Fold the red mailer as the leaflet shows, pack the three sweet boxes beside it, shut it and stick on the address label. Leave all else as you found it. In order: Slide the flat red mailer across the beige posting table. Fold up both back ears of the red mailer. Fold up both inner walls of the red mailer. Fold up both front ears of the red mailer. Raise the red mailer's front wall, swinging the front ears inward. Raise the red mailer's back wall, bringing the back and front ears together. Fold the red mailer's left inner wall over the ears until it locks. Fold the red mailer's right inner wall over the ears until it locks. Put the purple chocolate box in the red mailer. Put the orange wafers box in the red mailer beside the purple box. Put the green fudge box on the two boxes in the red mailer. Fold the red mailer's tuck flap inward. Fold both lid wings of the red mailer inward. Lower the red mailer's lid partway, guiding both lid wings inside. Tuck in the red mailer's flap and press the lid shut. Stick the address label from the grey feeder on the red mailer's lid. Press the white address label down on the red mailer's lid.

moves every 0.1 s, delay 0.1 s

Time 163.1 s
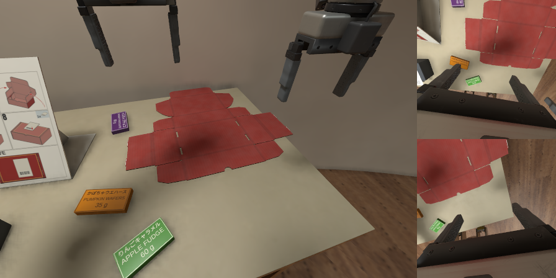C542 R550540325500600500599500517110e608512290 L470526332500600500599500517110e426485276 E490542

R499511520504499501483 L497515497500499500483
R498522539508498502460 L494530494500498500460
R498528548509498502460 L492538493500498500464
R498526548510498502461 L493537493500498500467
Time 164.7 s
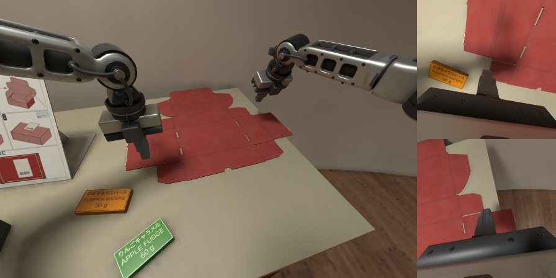C542 R547580394487588546596500528000e592530306 L461581321500600500596500528000e409499278 E490542

R500511510 L499511499
R500504503
hold
hold
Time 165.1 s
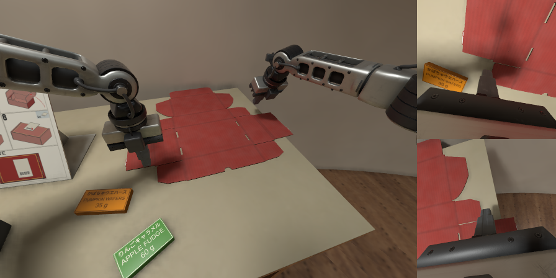C542 R547584398486587548596500529000e589534308 L460586321500600500596500529000e408502280 E490542

R499516500501500500500 L501515501
R497531499501499500500 L502530501499500499500
R497531498 L502529502
R498518498 L502517503
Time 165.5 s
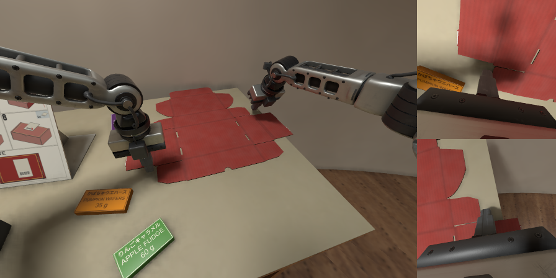C542 R546592398485586548596500529000e588536308 L461593321500600499596500529000e409505281 E490542

R498507496 L502507504
R498504493 L502504504
R501505487499502500500 L502504501500501500500
R506505481499504500500 L502504497501503500500
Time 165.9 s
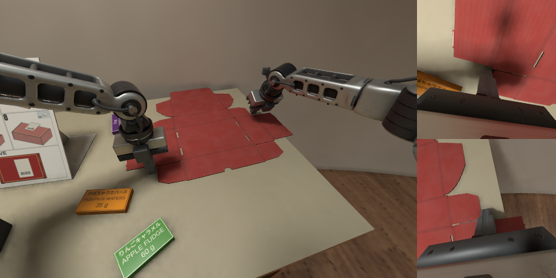C542 R546594396486586549596500529000e589538308 L461596322500600499596500529000e410508284 E490542

R511505474498505500500 L501504492501505499500
R515505469498505500500e525494484 L501504487499506499500e497497497
R515505465498506499500 L500504484498507500500
R516506463498507499500 L500504483499507500500
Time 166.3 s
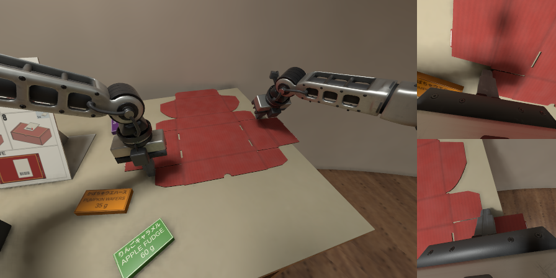C542 R551594384489585551598500521000e601536300 L461596319500600501598500520000e409506282 E490542

R516506462498507500500 L500504482499507500500
R516506461497507500500 L500504482498507500500
R515506463497507499500 L500504482498507500500
R513506465497506499500 L500504484498506500500
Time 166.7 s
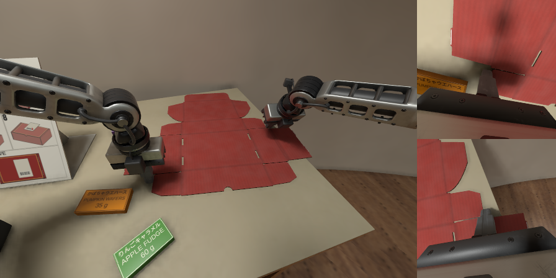C542 R556594371493585552599501512000e609535293 L461596314500600501599499511000e408505281 E490542

R512506469498505499500 L500504485498505500500
R510507474498504499500 L500504487498504500500
R507506485497503499500 L499503490
R505503494 L498501492498501500500
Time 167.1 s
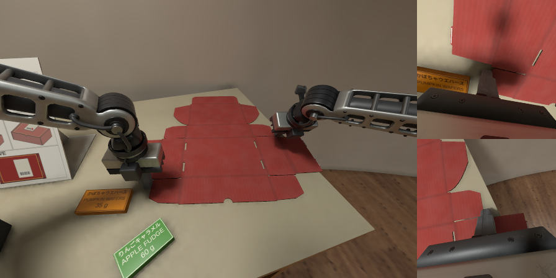C542 R560594360497585552600501505000e615535285 L461596310500600501600500505000e406505280 E490542

R505495500 L497493493
R506488502 L496485497
R503488505493500499500 L497485520
R501494505487500499500 L497492543e511505510
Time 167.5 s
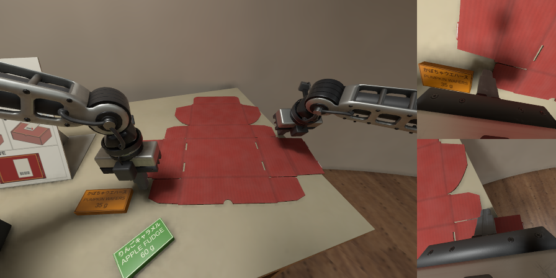C542 R562591360498587550600500504000e616534285 L460592309500600500600500504000e404503278 E490542

R499499505484500499500 L497497555e517510516
R500499504484500499500 L498497556e519514518
R500499504485500499500 L498497555e522516519
R500500505485500500500 L498497555
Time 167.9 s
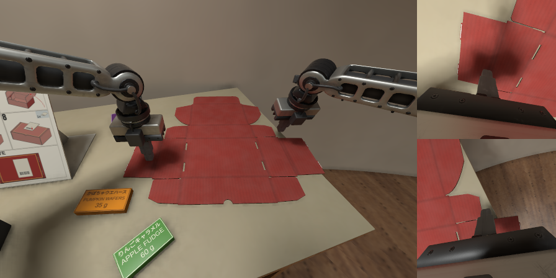C542 R562590362499596528600500504000e610532291 L459590332500600499600500504000e410507283 E490542

R499502504485500500500 L498498555
R499504503485500499500e479497518 L498501553
R500506502488500499500e482499515 L498507541
R500507501491500500500e487501510 L499512527
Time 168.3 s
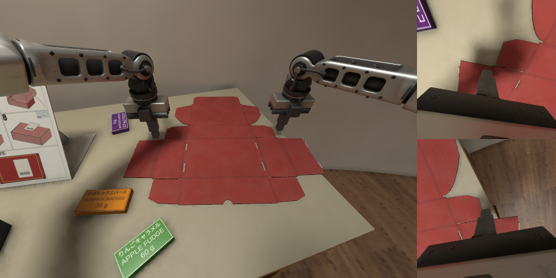C542 R561591364500600507600500505000e602532299 L458590354501600499600499504000e423517292 E490542

R500505499495500500500e493500505 L500510513
R500502500e497501503 L500503505
Re499501501
hold
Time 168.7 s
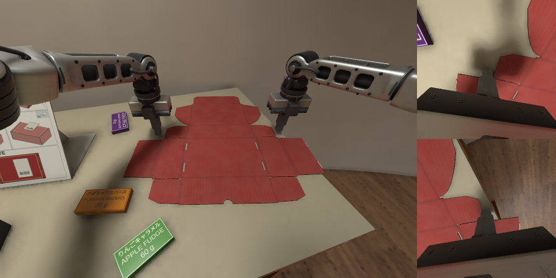C542 R562593364500600500600500505000e599532302 L458592359500600500600500504000e429522295 E490542

L500501500
hold
L501500503
L502498509500501500500
R501502501 L503500511500502500500
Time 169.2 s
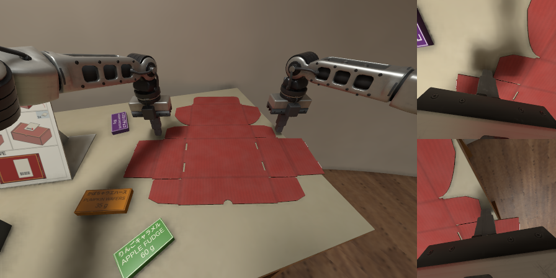C542 R562593364500600501600500504000e599532302 L458593360500600500600500504000e430522295 E490542

R502505502499502500500 L502507506
R501508503 L501511502
R499508502 L501510501
R496506501 L504506500
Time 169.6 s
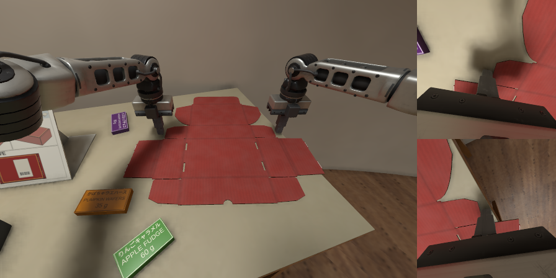C542 R562595365500600500600500503000e598533302 L459595363500600500600500502000e434526296 E490542

R493503500 L508503500
R491502500500500500500 L509502500500500500500
R493501500 L508502500
R494499500 L506500500
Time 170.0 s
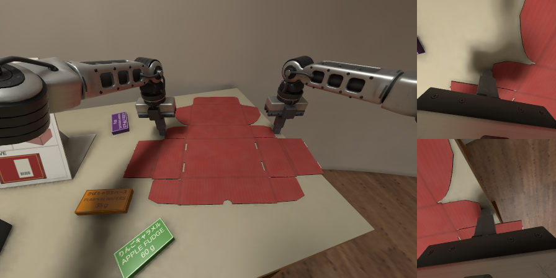C542 R561596365501600500600499502000e597533304 L460596363499600500600501503000e436527297 E490542

R494496500 L506497500
R494492500 L507493500
R493487499 L508487499
R490485499 L510484499
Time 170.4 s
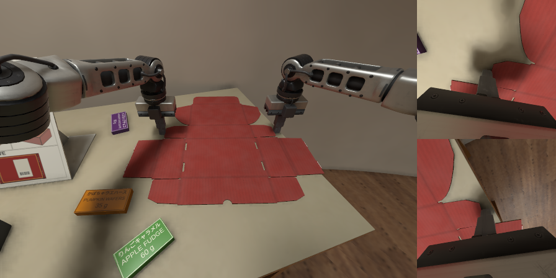C542 R561594365502600500600498502000e597533303 L460594363498600500600502503000e436526296 E490542

R488483500 L512483500
R485483500 L515484500
R483484500 L518485500
R490488500 L511489499
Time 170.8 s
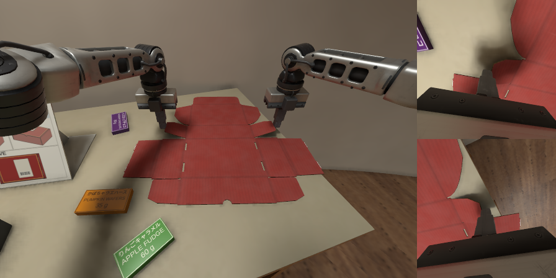C542 R558587365502600500600498502000e596530304 L462587363498600500600502503000e438523296 E490542

R508496500 L494497499
R520510500 L481511499
R519528500 L481527500
R507535501 L493534500
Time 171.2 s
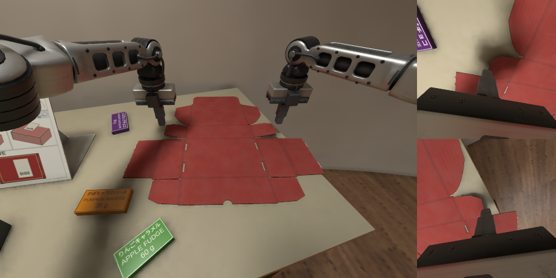C542 R561586365500600500600500503000e597530303 L460586363500600500600500503000e435522296 E490542

R495524501 L505524500
R488504500 L511504500
R488487499 L512487500
R486477499 L514477501
